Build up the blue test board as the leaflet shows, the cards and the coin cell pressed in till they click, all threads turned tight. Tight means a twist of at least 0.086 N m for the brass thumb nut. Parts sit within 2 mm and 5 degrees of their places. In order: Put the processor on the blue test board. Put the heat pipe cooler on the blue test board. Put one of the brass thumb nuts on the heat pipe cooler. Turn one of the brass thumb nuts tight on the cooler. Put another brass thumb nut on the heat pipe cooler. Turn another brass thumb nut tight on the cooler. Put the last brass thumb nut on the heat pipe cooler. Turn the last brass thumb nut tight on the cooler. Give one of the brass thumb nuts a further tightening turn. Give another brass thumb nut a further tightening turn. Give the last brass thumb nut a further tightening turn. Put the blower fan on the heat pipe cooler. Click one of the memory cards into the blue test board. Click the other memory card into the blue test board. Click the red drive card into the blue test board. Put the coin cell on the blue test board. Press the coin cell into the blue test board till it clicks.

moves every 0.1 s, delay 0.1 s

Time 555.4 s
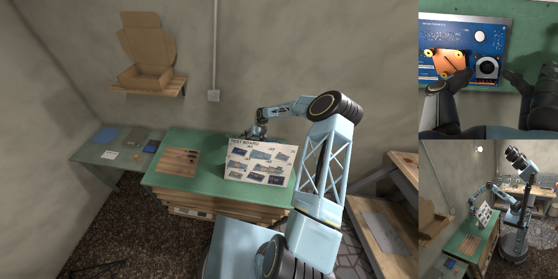C548 R595713436500600499401500515061t500457676i530616664m500540678r470618663e607575345 E515548

R500493500i500505496r500503497
Ri500505495
Ri500505496r500505496
Ri500505496r500505496
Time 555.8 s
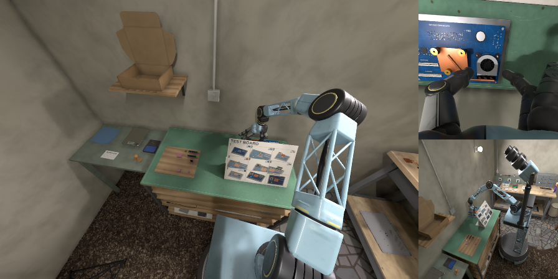C548 R595710436500600499401500515061t500457676i530621661m500541678r470620661e607573344 E515548

hold
Ri500502498
R500500500i500501499
hold
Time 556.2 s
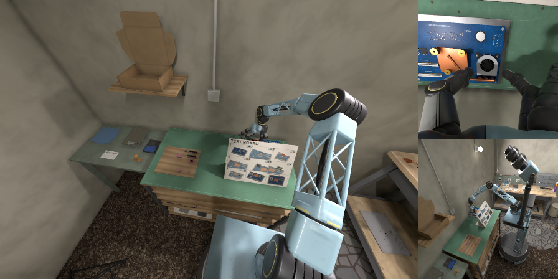C548 R595710436500600499401500515061t500457676i530624657m500541678r470625657e607573344 E515548

hold
R494498499t500503500m500497500
R487496498t500507500m500493500
R477494497t500510500m500490500
R470495495500498501500t500512500m500489500
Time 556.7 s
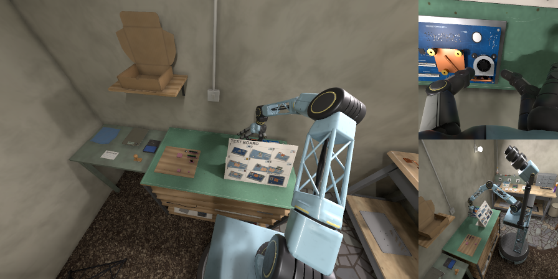C548 R591709435500600499401500515053t500460676i530625657m500536678r470625657e606572344 E515548

R458496494500493501500t500512500m500489500
R448497492500488501500t500512500m500489500
R442497492500482501500t500512500m500488500
R442498491500478501500t500503499m500496499
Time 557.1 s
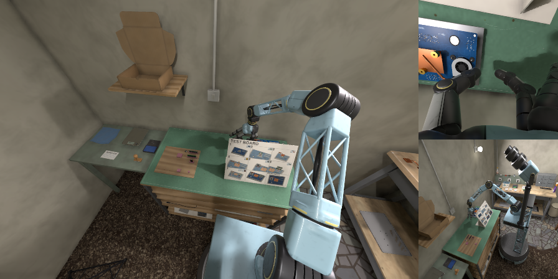C548 R574708433499600499400499504026t500474676i530625657m500523678r470625657e600569345 E515548

R445499491500475502500t500511496i500496504m500483493r500497502
R443499491499474502500t500502500i500500499m500498500r500500499
R444500492499473502500t500502501i500501499m500500502r500501499
R443500492499472502500i500502498m500506503e487509509
